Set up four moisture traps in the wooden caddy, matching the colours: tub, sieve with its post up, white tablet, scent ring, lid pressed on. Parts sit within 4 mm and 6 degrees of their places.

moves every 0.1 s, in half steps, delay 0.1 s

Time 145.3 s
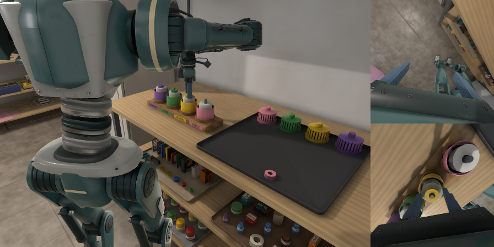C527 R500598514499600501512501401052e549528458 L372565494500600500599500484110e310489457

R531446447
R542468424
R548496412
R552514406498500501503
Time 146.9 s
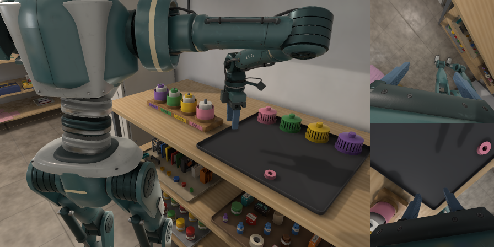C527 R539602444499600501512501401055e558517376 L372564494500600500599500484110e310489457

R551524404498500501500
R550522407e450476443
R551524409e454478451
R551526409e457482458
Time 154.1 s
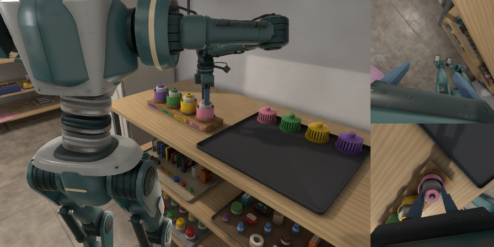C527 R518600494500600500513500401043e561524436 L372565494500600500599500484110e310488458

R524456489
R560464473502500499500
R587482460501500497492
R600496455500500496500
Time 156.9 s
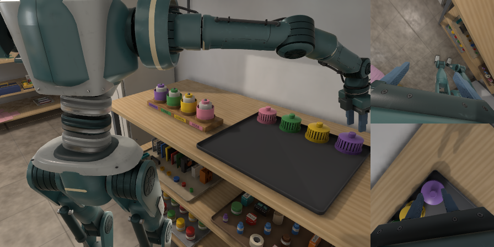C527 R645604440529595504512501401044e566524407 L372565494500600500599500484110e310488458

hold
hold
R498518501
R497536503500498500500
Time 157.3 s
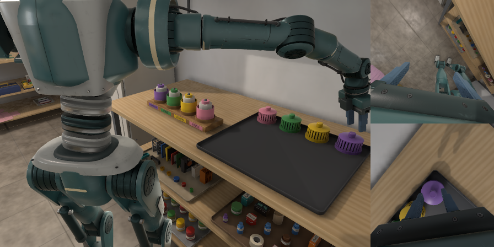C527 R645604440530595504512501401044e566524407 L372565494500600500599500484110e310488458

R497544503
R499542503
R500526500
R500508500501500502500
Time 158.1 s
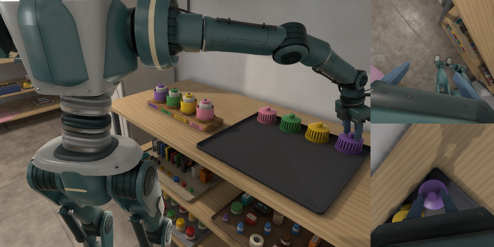C527 R644613441529596505513501401037e565528413 L372565494500600500599500484110e310488458

hold
hold
hold
R500498500
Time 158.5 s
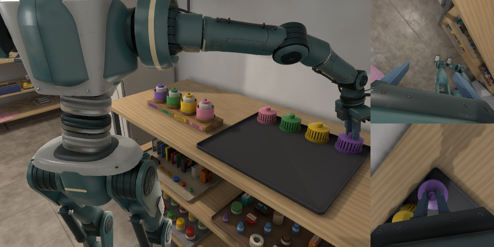C527 R644613441529596505513501401021e565528413 L372565494500600500599500484110e310488458

R500480500
R496456502
R484432507499500503500
R469416518
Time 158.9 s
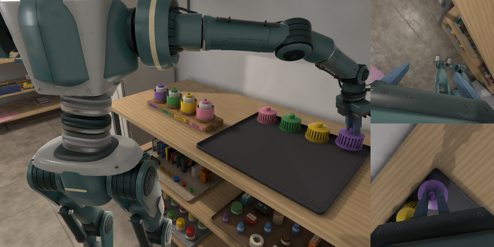C527 R644607441529596505513501401021e566525410 L372565494500600500599500484110e310488458

R447424533
R430442545
R419462554
R410480558500500500500e495504474 Le500500500
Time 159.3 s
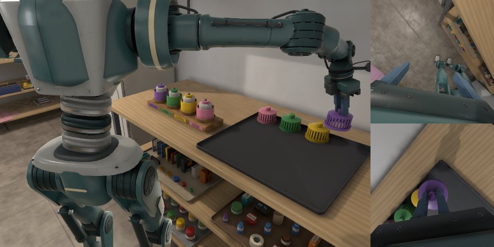C527 R632591449529596505513501401021e564520396 L372565494500600500599500484110e310488458

R406490560
R407492562500500500500
R406494560
R405494563
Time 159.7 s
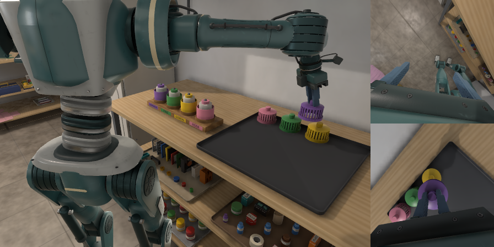C527 R611589461529596504513501401021e564520392 L372565494500600500599500484110e310488458

R408494559
R406494560
R408494559
R406492560
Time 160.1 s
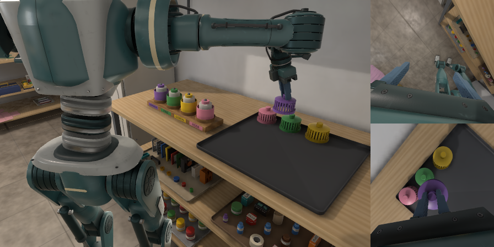C527 R591587474529596504513501401021e565520397 L372565494500600500599500484110e310488458

R406492560
R406492560
R407492562e503496571
R409492561e499492575
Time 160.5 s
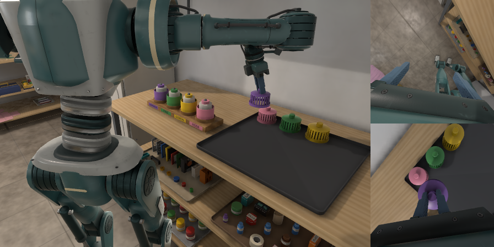C527 R571585487529596504513500401021e566520409 L372565494500600500599500484110e310488458

R407492562e495492581
R406494560e490498584
R406492560e484498586
R406490560e474496588
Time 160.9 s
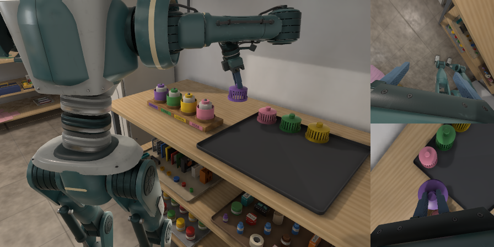C527 R551584499529596504513500401021e564519426 L372565494500600500599500484110e310488458

R406490560502500499500e469496591
R408494559e462496590
R406494560
R406492560
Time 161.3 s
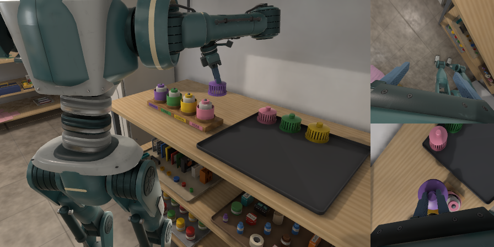C527 R530582512529596504513500401021e558518445 L372564494500600500599500484110e310488458

R406492560
R406492560
R406492560
R406490560
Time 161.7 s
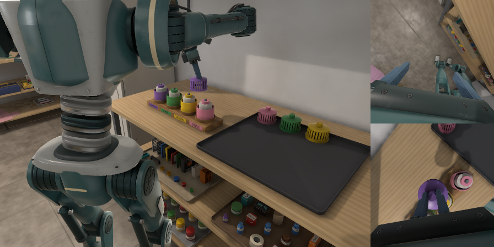C527 R510581524529596504513500401021e545518463 L372565494500600500599500484110e310488458

R406492560
R410492558
R406492560
R406492560
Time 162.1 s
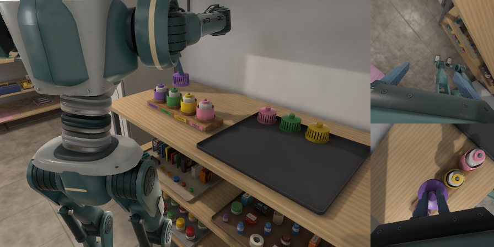C527 R490579537529596504513500401021e527519478 L372565494500600500599500484110e310488458

R408496559
R413498555
R431504542
R452510530
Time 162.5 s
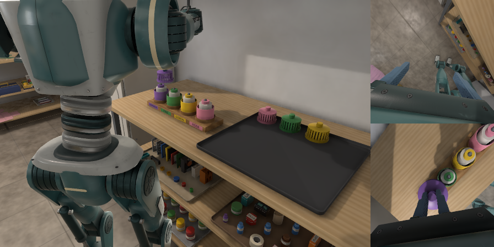C527 R470578549529596504513500401021e504520487 L372565494500600500599500484110e310488458

R479508516
hold
hold
hold
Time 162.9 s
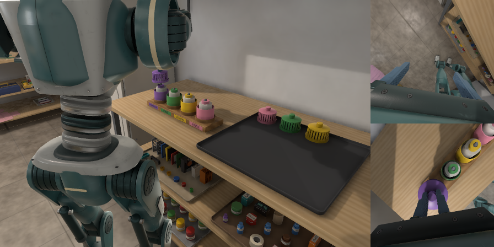C527 R466579551529596504513501401021e494521488 L372565494500600500599500484110e310488458

hold
hold
R499500503
hold
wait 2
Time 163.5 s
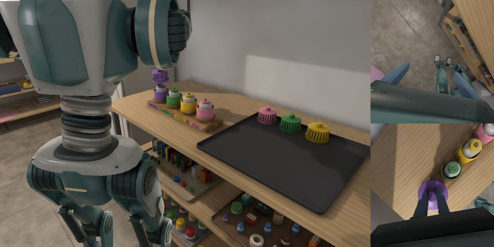C527 R466579552529596505513501401021e494521488 L372565494500600500599500484110e310488458

R502516499
R503534501
R503546501
R500546500
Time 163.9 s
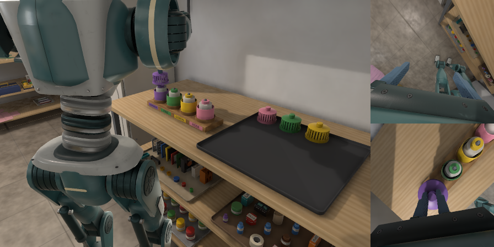C527 R466583552529596504513501401021e493523488 L372565494500600500599500484110e310488458

R500540500
R500530500
R500524500
R500522500501498502500
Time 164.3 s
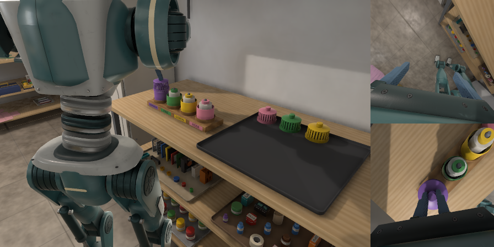C527 R466591552529596505513501401021e492527488 L372565494500600500599500484110e310488458

R500520500
R500528500
R500530500
hold
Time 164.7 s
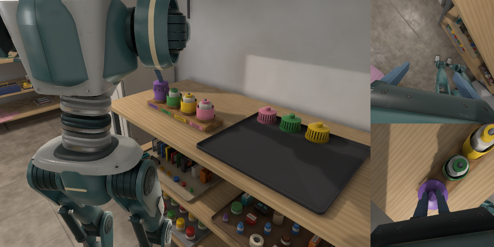C527 R466593552529596506514502401021e492528488 L372564493500600500599500484110e310488458

hold
R500518500
R500508500
R500500500
R500494500
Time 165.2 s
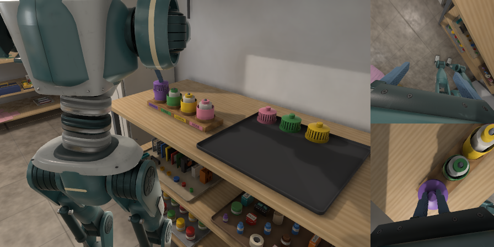C527 R466593552529596505514501401021e492528488 L372565494500600500599500484110e310488458

R500492500
hold
hold
hold
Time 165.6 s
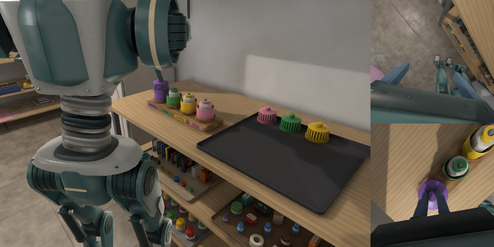C527 R466592552528596505514501401021e493527488 L372564494500600500599500484110e310488458

R500502500
R500506500
hold
R500500500500500500510
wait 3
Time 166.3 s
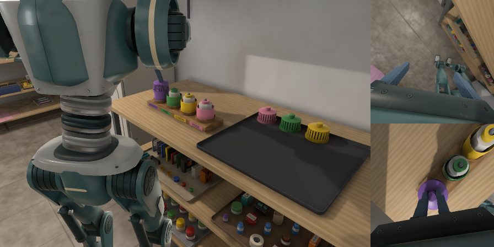C527 R466593552528596505514501401021e493528488 L372565494500600500599500484110e310488458

hold
hold
R500496500500500500510
R500478500
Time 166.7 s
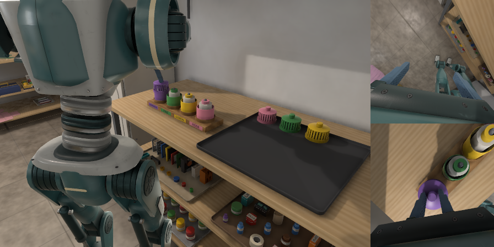C527 R466593552528596505514501401035e493528488 L372565494500600500599500484110e310488458

R505458496
R534454483
R566464466
R589484455
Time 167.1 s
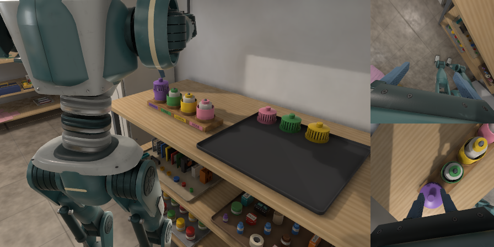C527 R471585550528596505514502401040e498524487 L372565494500600500599500484110e310488458

R598500449498502501504
R600512448
R600514448
R598514449499500498500
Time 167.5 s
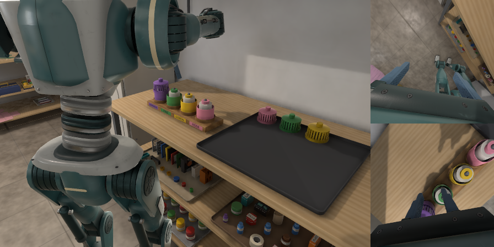C527 R492585539528596505513501401044e522521480 L372565494500600500599500484110e310488458

R598514449
R598514449
R598514449
R598514449
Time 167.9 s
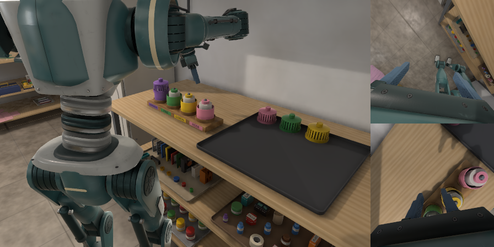C527 R513588528528596505513501401044e540522468 L372565494500600500599500484110e310488458

R601514448
R599514447
R598514449
R598514449e540496427
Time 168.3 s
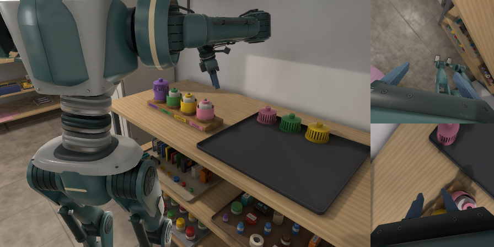C527 R534591517528596505513501401044e554522452 L372565494500600500599500484110e310488458

R600514448e535492427
R598512449
R598514449
R598512449
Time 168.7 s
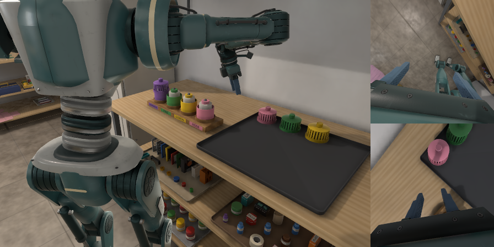C527 R556594507528596505513501401044e561521437 L372565494500600500599500484110e310488458

R599514447
R599514447
R598514449
R598512449
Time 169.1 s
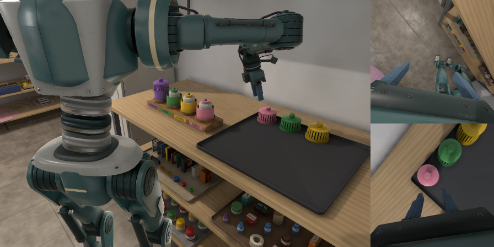C527 R577597496528596505513501401044e565522423 L372565494500600500599500484110e310488458

R596514450
R596516450
R590518453
R571518463500500500500
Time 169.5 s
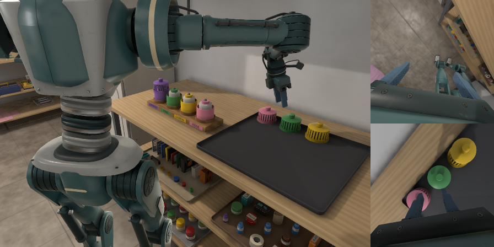C527 R598600486528596505513501401044e566522414 L372565494500600500599500484110e310488458

R549518473
R524512489
R507506497
hold
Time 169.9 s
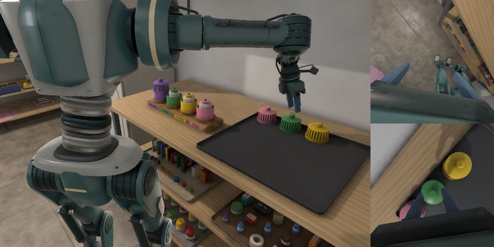C527 R607603481528596505513501401044e566523413 L372565494500600500599500484110e310488458

hold
R498518501
R496536502
R498544501498500501500
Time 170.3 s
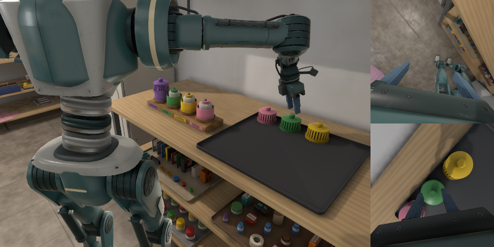C527 R607606481528596505513501401044e566523413 L372565494500600500599500484110e310488458

R500540500e498504521
R500526500
hold
hold
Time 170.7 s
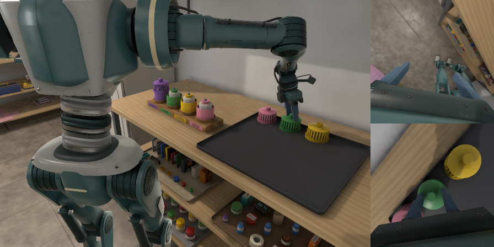C527 R607612481528596504513501401044e565525417 L372565494500600500599500484110e310488458

R500502500500500500460
R500502500500500500460
R499502498500500500460
hold
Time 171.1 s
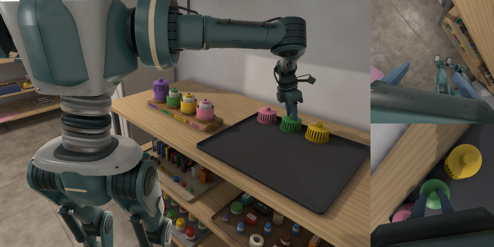C527 R607612481528596505513501401027e565525417 L372565494500600500599500484110e310488458

hold
hold
R500498500
R500478500
R495454504
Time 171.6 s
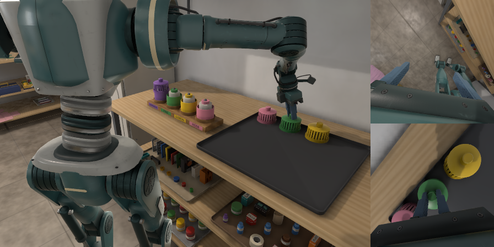C527 R607612481528596505513501401021e565525417 L372565494500600500599500484110e310488458

R474430512
R451420522
R425430534
R409450541
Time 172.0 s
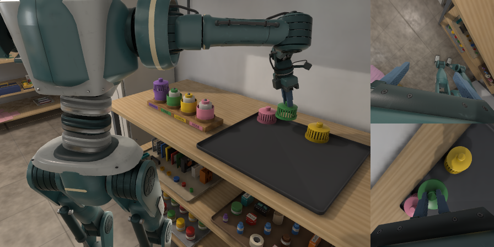C527 R599597484528596505513501401021e566522412 L372565494500600500599500484110e310488458

R400468545
R398478546
R396480547
R397482544e495492553
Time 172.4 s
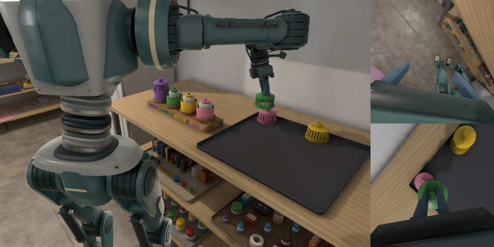C527 R578590494528596505513501401021e566521416 L372565494500600500599500484110e310488458

R396482547e492490561
R396484547500500500500e488492567
R395484545
R395482545
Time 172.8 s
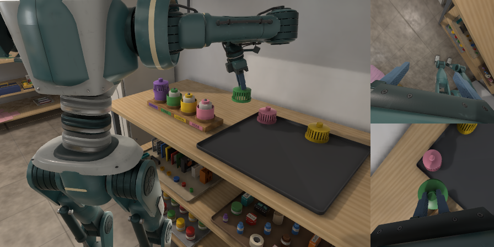C527 R555586503529596504513501401021e564520429 L372565494500600500599500484110e310488458

R395482545
R394482548
R398482546
R395482545
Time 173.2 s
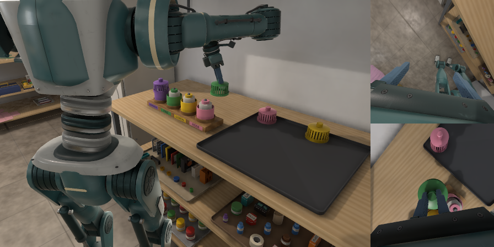C527 R532582513528596504513501401021e558519445 L372565494500600500599500484110e310488458

R397482544e446490579
R396482547e439488578
R394482548e430490578
R393484546
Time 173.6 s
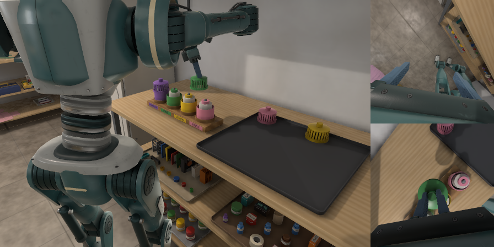C527 R510579522528596504513500401021e546517462 L372565494500600500599500484110e310488458

R397488544
R400494541
R424508532
R451518522
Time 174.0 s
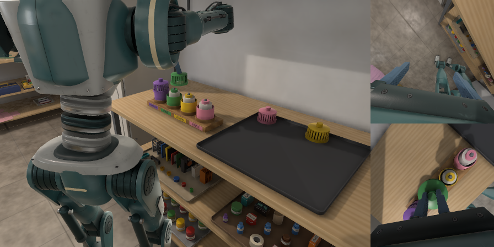C527 R488577531528596504513500401021e529517476 L372565494500600500599500484110e310488458

R478516510
hold
R500500500
hold
R500502500
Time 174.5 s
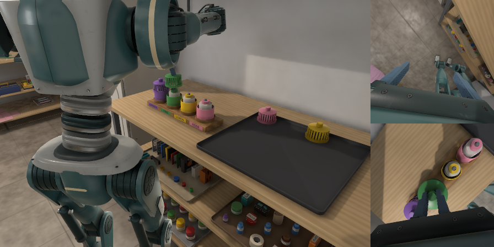C527 R483579533528596504513500401021e523518480 L372565494500600500599500484110e310488458

R502516499
R502532499
R502544499
R500546500
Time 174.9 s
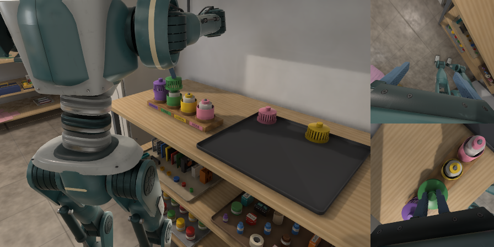C527 R483584533528596504513500401021e523520480 L372565494500600500599500484110e310488458

R500538500
R500530500502502499500
R500524500
R500522500
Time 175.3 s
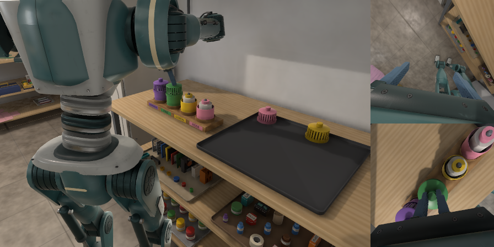C527 R483592533529596504512501401021e522524480 L372565494500600500599500484110e310488458

R500520500
R500526500
R500526500
R500526500
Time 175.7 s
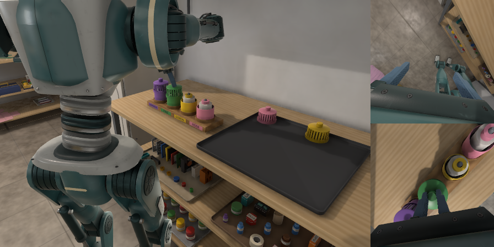C527 R483593533529596505512501401021e522525480 L372564493500600500599500484110e310488458

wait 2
R500516500
R500506500
R500500500
R500494500
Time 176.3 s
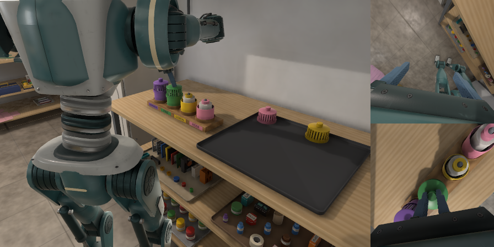C527 R483593533529596505512501401021e522525480 L372565494500600500599500484110e310488458

hold
R500494500
hold
hold
R498500501
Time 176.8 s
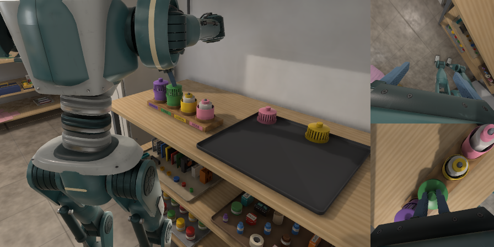C527 R484592533529596504512501401021e522525480 L372564494500600500599500484110e310488458

R498504501
hold
R500502500500500500510
hold
